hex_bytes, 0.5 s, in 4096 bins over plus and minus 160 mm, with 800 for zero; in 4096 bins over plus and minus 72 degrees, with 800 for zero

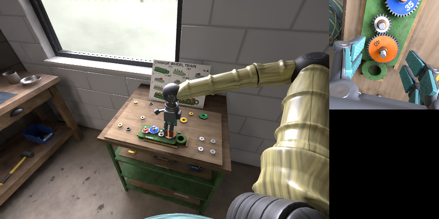R 31 587 541, 0 100 0, 28 0 96, 74. Base. Head -29 40. Camera 676, 0 64 77, 100 0 0

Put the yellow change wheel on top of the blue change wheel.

6DABBD6C1800800800568800800800800800
